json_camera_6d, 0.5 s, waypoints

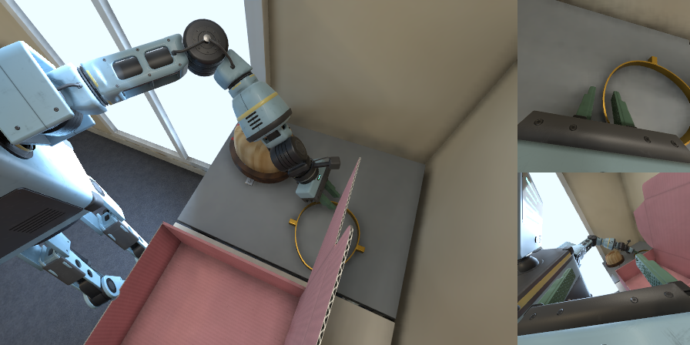R -483 265 199, 64 -65 41, 75 63 -18, 110. L 209 78 775, 65 59 47, -41 80 -44, 30. Base. Camera 1596, -6 -50 -86
{"right": {"position": [-0.483, 0.265, 0.199], "rotation": [0.145, -0.426, -0.893, 0.754, 0.632, -0.179], "gripper": 0.110}, "left": {"position": [0.209, 0.078, 0.775], "rotation": [0.635, -0.090, -0.767, -0.413, 0.800, -0.435], "gripper": 0.030}, "base": [0.000, 0.000, 0.000]}

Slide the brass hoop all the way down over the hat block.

{"right": {"position": [-0.483, 0.265, 0.199], "rotation": [0.144, -0.428, -0.892, 0.754, 0.632, -0.181], "gripper": 0.110}, "left": {"position": [0.213, 0.083, 0.781], "rotation": [0.635, -0.091, -0.768, -0.411, 0.801, -0.435], "gripper": 0.030}, "base": [0.000, 0.000, 0.000]}
